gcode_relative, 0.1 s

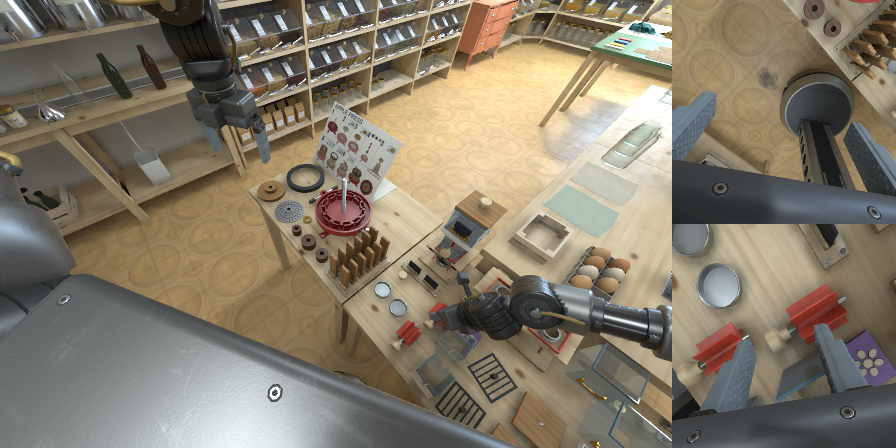R 432 -191 115, 26 20 -94, 61 -79 0, 51. L 471 362 509, 0 0 -100, 0 -100 0, 110. Base. Camera 119 25 832, 57 20 -80, 33 -94 0

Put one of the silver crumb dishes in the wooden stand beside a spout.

T1 G91 G1 X1.7 Y21.7 Z-8.2 A1.3 B-1.5 C-0.3 S51.0
